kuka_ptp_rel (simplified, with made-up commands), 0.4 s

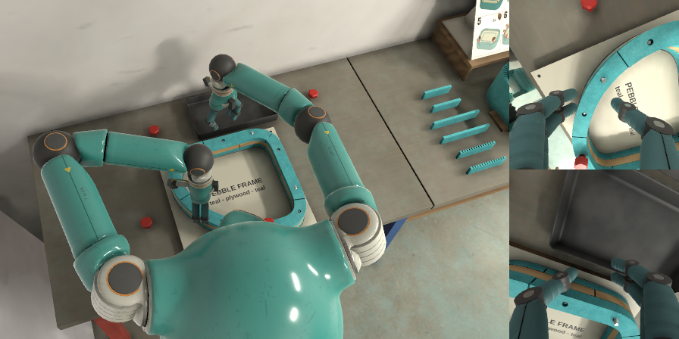R joints 88 25 -65 49 -102 88 -79, 602 -82 74, 0 0 -100, 50 -87 0, 48, tips 0 -33 145, 12 32 147, -12 32 146. L joints 101 43 -86 126 -91 76 84, 308 37 115, 0 -1 -100, 94 -33 0, 48, tips 0 33 146, 12 -32 147, -12 -32 147. Torso joints 472. Base. Camera -299 106 1325, 49 -16 -86, -25 -97 4

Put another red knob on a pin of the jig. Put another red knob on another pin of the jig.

R: PTP_REL {A1 -0.07, A2 -0.17, A3 -0.05, A4 -0.27, A5 0.01, A6 -0.06, A7 -0.11}
R: GRIP(48.2)
L: PTP_REL {A1 -0.69, A2 0.58, A3 -0.87, A4 0.00, A5 -0.89, A6 -0.85, A7 3.80}
L: GRIP(48.2)
